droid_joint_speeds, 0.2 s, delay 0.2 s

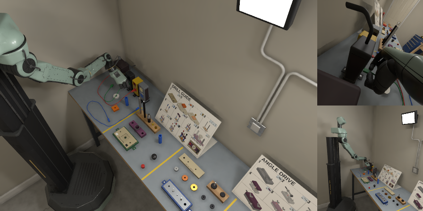R joints -70 34 45 -39 -92 126, 412 488 54, 17 9 -98, 65 -76 4, 2, tips 23 40 128, 25 68 131, 8 54 75, -14 52 67. Torso joints 825. Base. Camera 741 -776 1379, -4 63 -77, 100 6 0

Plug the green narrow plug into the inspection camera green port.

[0.00, 0.01, -0.01, 0.00, 0.01, 0.00, 1.00, 0.004, 0.021, -0.013, 0.004, -0.017, -0.015, 0.000, 0.000, 0.000, 0.000, 0.000, 0.000, 0.000, 0.000, 0.000, 0.00]
